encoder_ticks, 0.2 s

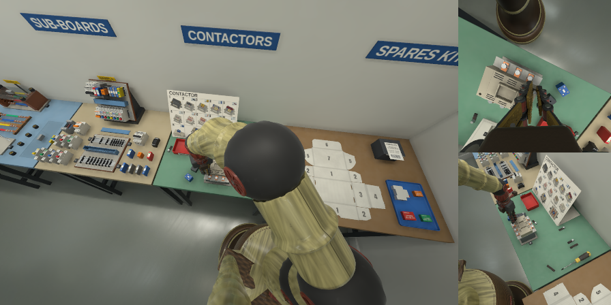R joints -63 13 37 94 0 36 -163, 270 471 134, 0 0 -100, -72 69 0, 8. Torso joints 261. Camera 33 226 933, 43 20 -88, 43 -90 0
1330,2191,2469,3122,2045,2457,196,8,261

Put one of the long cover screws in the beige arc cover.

1330,2195,2470,3120,2046,2454,207,7,261
